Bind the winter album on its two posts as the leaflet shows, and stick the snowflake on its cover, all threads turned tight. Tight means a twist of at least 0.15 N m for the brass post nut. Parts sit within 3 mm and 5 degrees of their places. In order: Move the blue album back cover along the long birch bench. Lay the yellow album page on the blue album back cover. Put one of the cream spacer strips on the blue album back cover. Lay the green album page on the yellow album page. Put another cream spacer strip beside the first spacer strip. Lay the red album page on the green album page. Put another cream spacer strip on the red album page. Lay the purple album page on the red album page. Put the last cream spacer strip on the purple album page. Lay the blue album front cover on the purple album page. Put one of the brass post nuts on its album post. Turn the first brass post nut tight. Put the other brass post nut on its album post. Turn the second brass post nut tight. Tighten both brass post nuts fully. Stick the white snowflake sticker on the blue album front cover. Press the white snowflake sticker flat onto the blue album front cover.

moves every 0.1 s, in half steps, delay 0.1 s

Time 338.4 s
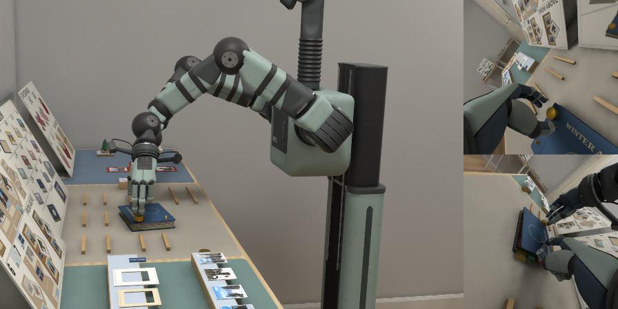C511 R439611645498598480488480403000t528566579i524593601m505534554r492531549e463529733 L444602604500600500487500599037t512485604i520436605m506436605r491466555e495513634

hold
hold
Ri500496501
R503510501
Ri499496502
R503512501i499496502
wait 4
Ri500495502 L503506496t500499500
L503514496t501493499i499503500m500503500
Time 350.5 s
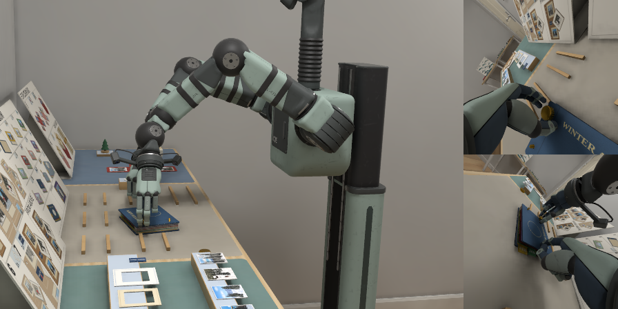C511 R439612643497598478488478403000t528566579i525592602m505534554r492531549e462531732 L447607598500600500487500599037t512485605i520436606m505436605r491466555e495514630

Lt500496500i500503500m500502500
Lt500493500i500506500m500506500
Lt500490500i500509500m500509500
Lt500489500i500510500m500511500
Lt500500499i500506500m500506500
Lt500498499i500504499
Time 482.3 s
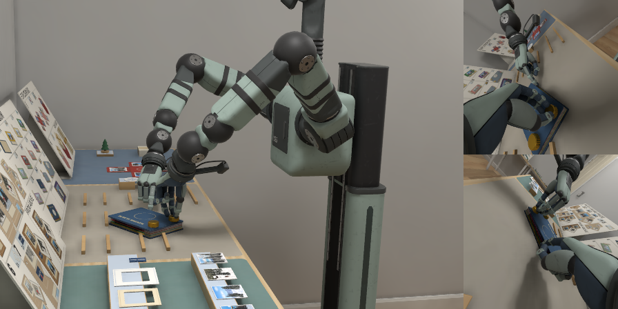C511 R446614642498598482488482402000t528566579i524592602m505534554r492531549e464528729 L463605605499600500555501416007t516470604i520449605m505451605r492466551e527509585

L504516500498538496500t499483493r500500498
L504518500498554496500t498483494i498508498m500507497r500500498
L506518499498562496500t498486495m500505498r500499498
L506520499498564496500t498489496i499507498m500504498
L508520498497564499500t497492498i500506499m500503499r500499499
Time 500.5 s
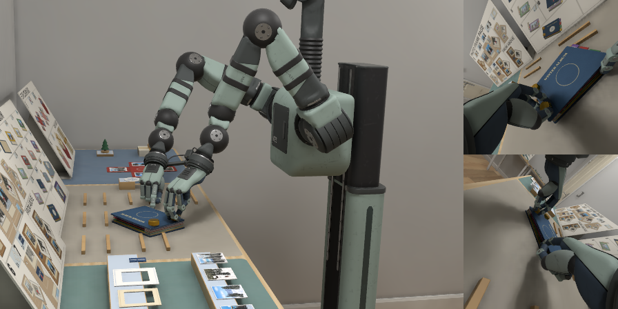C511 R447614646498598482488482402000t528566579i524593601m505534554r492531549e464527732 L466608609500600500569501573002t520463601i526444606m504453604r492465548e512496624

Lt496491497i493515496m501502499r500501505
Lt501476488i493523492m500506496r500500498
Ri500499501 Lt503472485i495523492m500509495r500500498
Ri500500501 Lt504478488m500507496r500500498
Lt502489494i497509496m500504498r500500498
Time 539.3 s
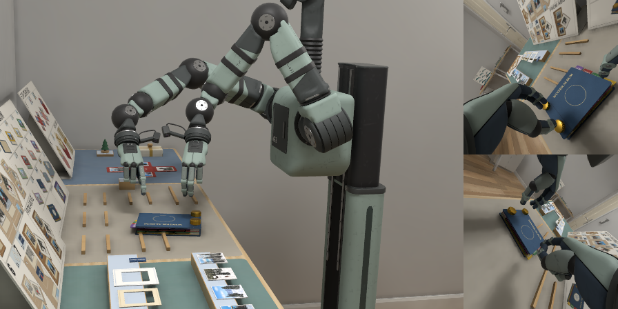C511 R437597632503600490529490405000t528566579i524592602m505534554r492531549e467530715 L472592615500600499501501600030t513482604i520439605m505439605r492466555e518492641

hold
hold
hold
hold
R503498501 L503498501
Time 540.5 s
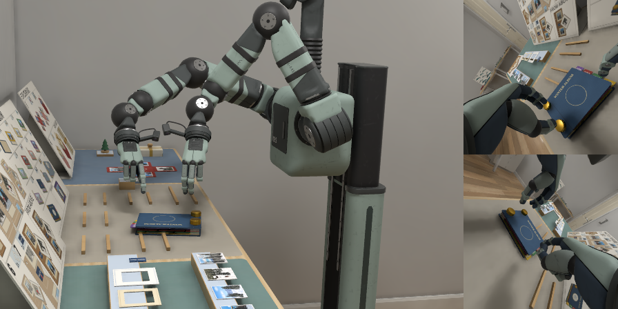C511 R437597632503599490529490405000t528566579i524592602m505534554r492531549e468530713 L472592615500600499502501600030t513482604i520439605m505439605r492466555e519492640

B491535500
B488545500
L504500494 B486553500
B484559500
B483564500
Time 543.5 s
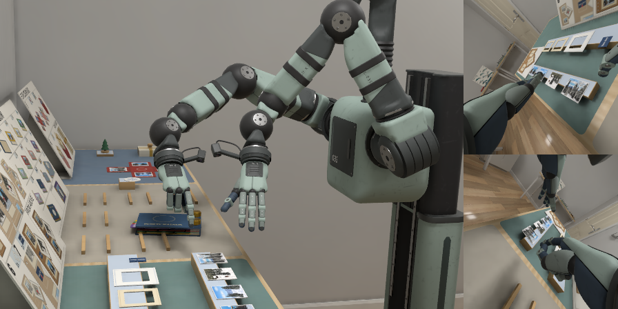C511 R470597570503600490529490405000t528566579i524592602m505534554r492531549e500530652 L505592552500600499502501600025t551416564i522384586m504372587r485382585e551492579

Lt494508510i502511509m500555520r502535518
Lt486513514i502516512m501588495r505577505
Lt480515511i502518511m501577458r506581467
Lt483511506m502540452r504551451
Lt489505501i500509504
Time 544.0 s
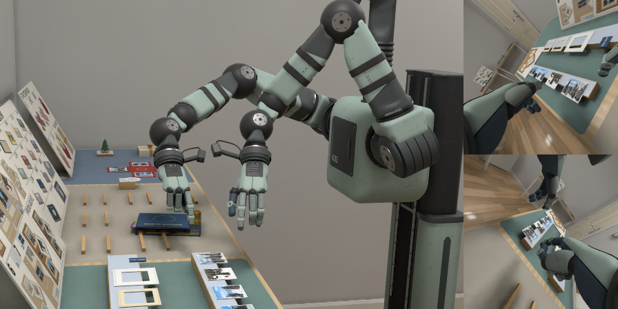C511 R470597570503600490529490405000t528566579i524592602m505534554r492531549e500530652 L505592552500600499502501600000t534429579i524402599m505465574r491465576e551492579

Lt496502499
Lt499503501m500500495r500500495
Rt500499501 Lt501502501i500501501m500499496r500499496
Rt499490511i499499501m500499507
Rt495466525i497498502m500505529r500501501 Lt500501500
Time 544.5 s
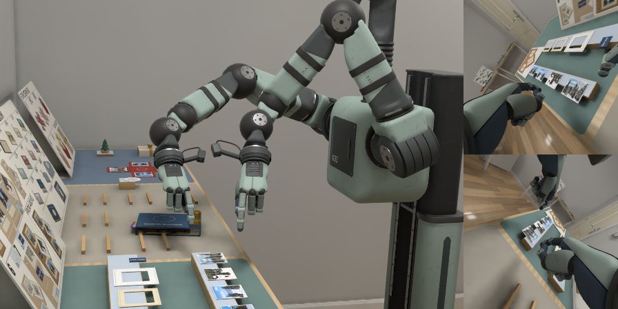C511 R470597570503600490529490405000t528565580i524592602m505533554r492531549e500530652 L505592552500600499502501600000t528434579i524408602m505467555r492469550e551492579

Rt491442525i496497502m500526546r500501503
Rt488442515m500555542r500502505
Rt489453500m501551522r500502505
Rm501530504
Rt496487497m501512499
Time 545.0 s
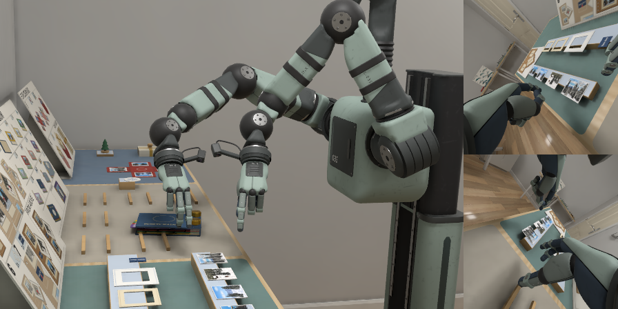C511 R470597570503600490529490405076t515498606i520589604m505583606r492534555e500530652 L505592552500600499502501600000t527434579i524408602m505466554r492468549e551492579

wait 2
Rm500501500
hold
Rt500505501i500496501m500499500 L503498501500502500500
R503498505500504500500t500508501i500491501m500495500 L503498501500536500500
R503498510500508500500t500511501i500488501m500492500 L502498499500580500500
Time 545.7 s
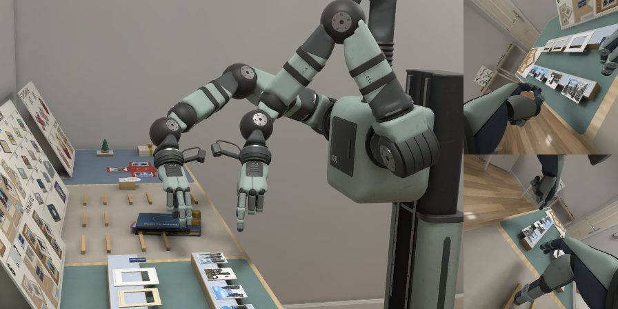C511 R470597570503599490529490405081t513492604i520587604m505589605r492534555e500529653 L505592552500600499504501600000t527434579i524408602m505466554r492468549e553491579

R504496518501516502500t500511500i500488500m500490500 L503498501498604501500
R507498523503522501500t500511500i500489500m500490500 L503498501498610501500
R505498529503526501500t500511500i500489500m500489500 L503498501500606500500
R505498529502528499500t500511500i500489500m500489500 L502498499500600500500
R505498529500526500500t500506500i500495500m500489500 L501498497498596501500
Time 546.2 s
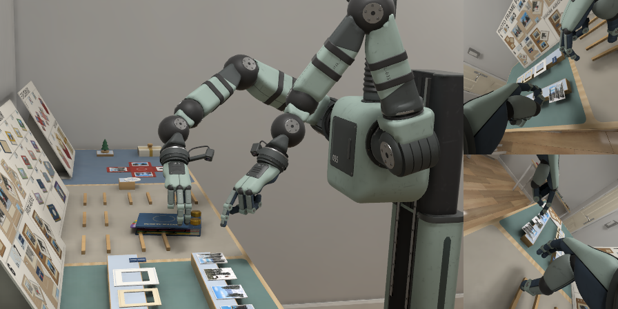C511 R471597575501600492512492401049t513509605i520568605m505573605r492534555e501522659 L505592553500600500582500557000t527434579i524408602m505466554r492468549e567487556

R505498529500526500500t500504500i500495500m500490500 L502498499497594499500
R503498530503526501500t500503500m500495500 L503498501497594499500e559558363
R503498530503528501500t500503500m500496500 L501498502498600501500
R504496531502528499500t500501500m500499500 L500500500498604501500
R505496533502530499500m500499500 L500498500498608501500
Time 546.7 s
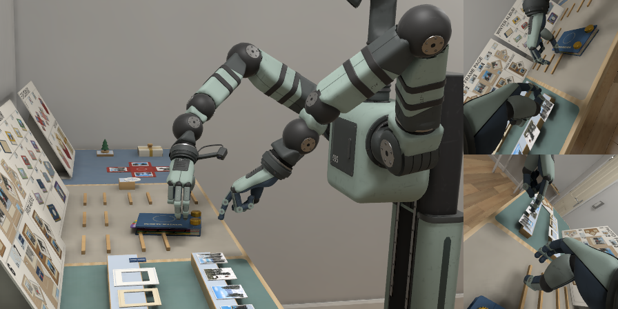C511 R472597582499600493487493401034t513516605i520562605m505562605r492534555e504515666 L505592552500600500597500474000t527434579i524408602m505466554r492468549e581500524

R504498536502530499500t500501500m500499500 L501498502497610499500
R504498536502530499500t500506499i499498500m500497499r500500499 L501498502497610499500
R506498535502530499500t500501500i499500500m500499500r500499500 L502500504498604501500
R505498533502532499500 L494500510500570500500
R505496533502532499500t500499500r500500501 L485502520500534500500
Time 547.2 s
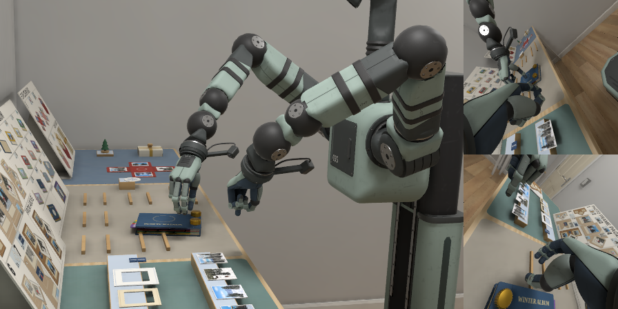C511 R472597591498600495461495408030t513518604i519561605m505560605r492534555e507509671 L505592552499600499536499407000t527434579i524408602m505466554r492468549e570505522

R506496535502530499500i501500500m500501500 L472504533503518501500
R506496535502530499500 L457506545503518501500
R503498534502530499500 L444508555504520500500
R503498534502530499500e509490505 L437510563504524500500
R505498533502530499500 L435510564505526502500
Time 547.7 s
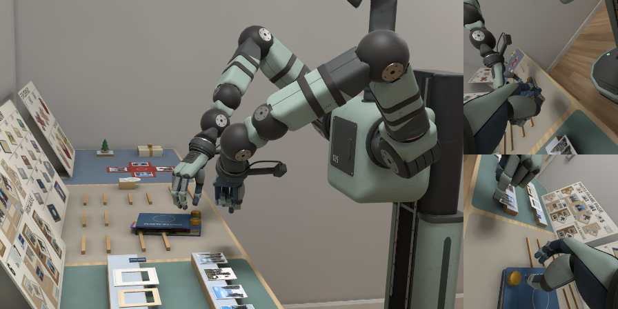C511 R473596600498600497437496423031t513518604i520561605m505561605r492534556e511505673 L494594563500600502516502401000t527434579i524408602m505466554r492468549e553509528

R506498535502532499500 L435510564505526502500
R507496532502532499500 L435510564505526502500
R507496532501530497500 L439510562504524500500
R505498533501530497500 L452514556504518500500
R505500533501530497500 L465516548504514500500
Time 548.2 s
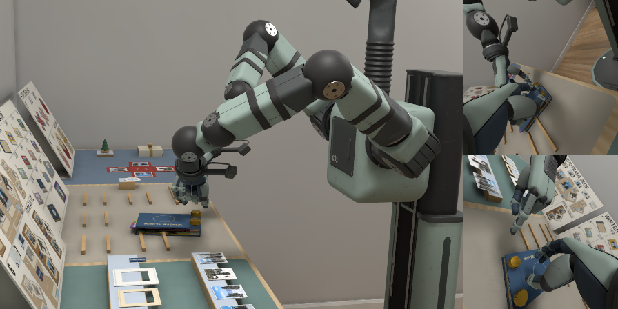C511 R474596608499600499417498444031t513518604i520561605m505561605r492534556e514501672 L477597579501600507493507400000t527434579i524408602m505466554r492468549e534520538

R508504531502528499500 L481518535
R511510528502522499500 L494518525
R514520520502514499500 L500510513
R513524514
hold
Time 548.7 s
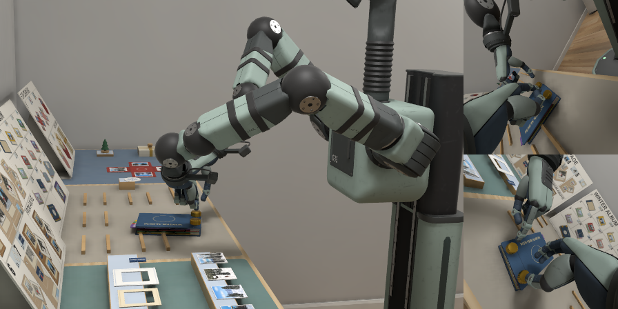C511 R476599615500600500408500461031t513518604i520561605m505561605r492534556e515501670 L473601586501600508488508401000t527434579i524408602m505466554r492468549e530524542

R504504503
hold
hold
R502506504499500503500 L503506501
R501512506496500506500 L502512504
R502516508496500506500 L502518504
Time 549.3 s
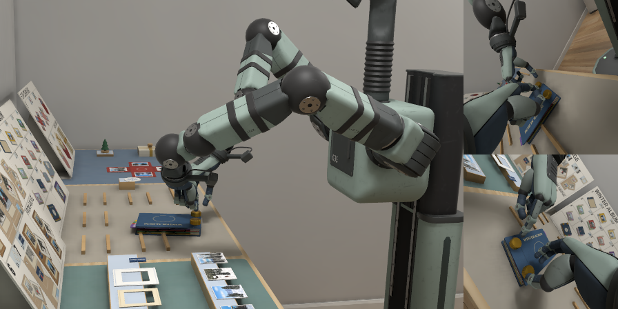C511 R476602616498600499408498461031t513518604i520561605m505561605r492534556e514502670 L473603587501600508489508401000t527434579i524408602m505466554r492468549e530524542

R500514509496500506500 L500516504
R501508506 L502516504
L502514504498502501500
L502508504
L502502504
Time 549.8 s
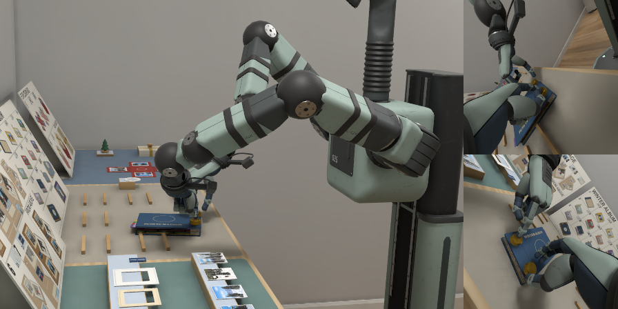C511 R476604617495600497408495461031t513518604i520561605m505561605r492534556e513503670 L473607587501600507488508401000t527434579i524408602m505466554r492468549e528526543

hold
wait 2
L502502499
L502508499
L503510501
L503510501
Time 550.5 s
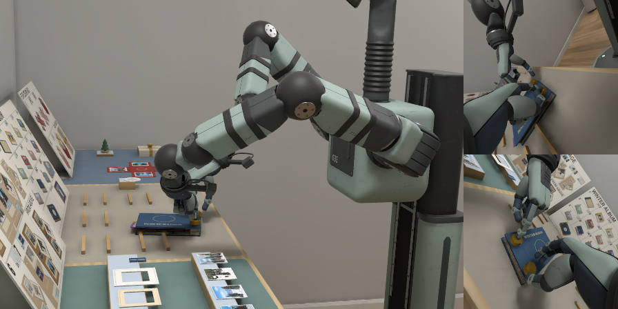C511 R476603617495600497408495461031t513518604i520561605m505561605r492534556e513503670 L473607587501600508488508401000t527434579i525407601m505466554r492468549e528527543

hold
Li499502501
hold
L504508503i499503501
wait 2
R501506502 Li499504502
R499512503503500501500 L501510502
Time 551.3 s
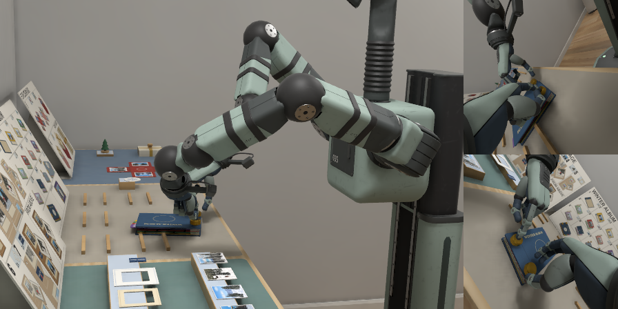C511 R476604617495600497408495461031t513518604i520561605m505561605r492534556e513503670 L473608587501600509487509401000t527434579i524406601m505466554r492468549e528528542

R499514503
R499512503 Li499505502
R499508503 L504510503
R501506502
Li499506502
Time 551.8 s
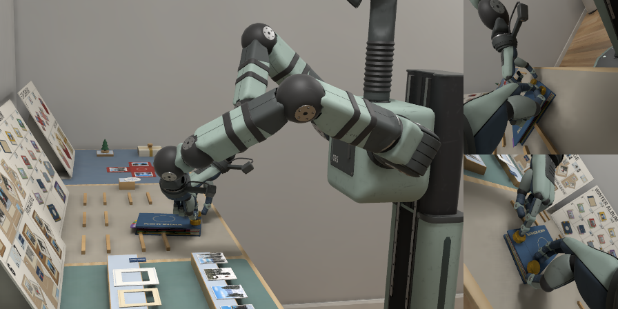C511 R476607617495600499408495461031t513518604i520561605m505561605r492534556e512505668 L473608587501600509487510401000t527434579i524406601m505466554r492468549e528528542

hold
Li499506502
hold
Rt500501500i500499500m500498500 Li499506502
Rt500504500i500495500m500495500
Rt500508500i500492500m500492500 Li499507502
Rt500509500i500490500m500495500 Li499507503
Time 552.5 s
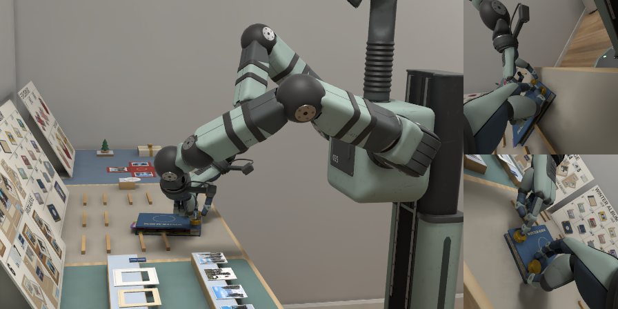C511 R476607617495600499408495461023t513521604i520557605m505557605r492534556e512505668 L473608587501600510487510401000t527434579i524407601m505466554r492468549e528528542

Rt500499500i499495500m500495500
Rt500501500i499500500m500499500
Rt501506498i499499499m500497499r500500498
Rt501512497i499497498m500497498
Ri499496499r500500497
Ri499495499m500495499
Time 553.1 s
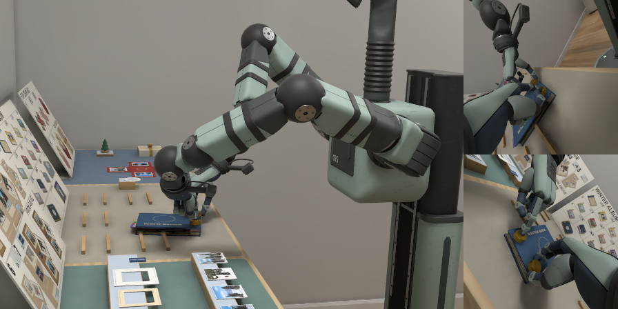C511 R476607617495600499408495461019t512523604i520555605m505554605r492534553e512505668 L473607587501600510487510401000t527434579i524407602m505466554r492468549e528528542

Rm500495499r500500498 Li499506502
Rr500500498
Rr500500498
hold
Rr500500498 Li499507502
hold
hold
R498500501i500495499m499495498r500501498
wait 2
Li499508502
Rr500501499
